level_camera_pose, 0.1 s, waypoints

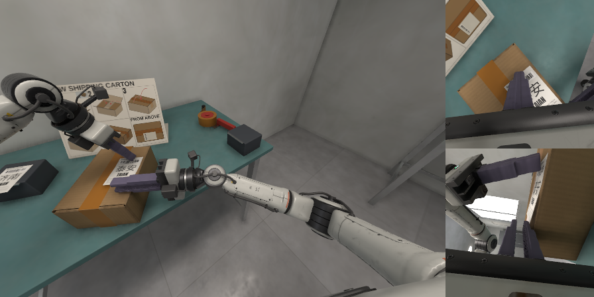R -280 336 239, -100 0 -10, 0 100 1, 14. L -310 343 359, 16 93 32, 90 0 -44, 0. Base. Camera 1284, 0 65 76, 100 0 0
R430584310400500490500600501014 L423586340516593532590500456000 B500500500

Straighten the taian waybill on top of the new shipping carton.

R430584306401511489511599502014 L423587340515594532590500457000 B499500500
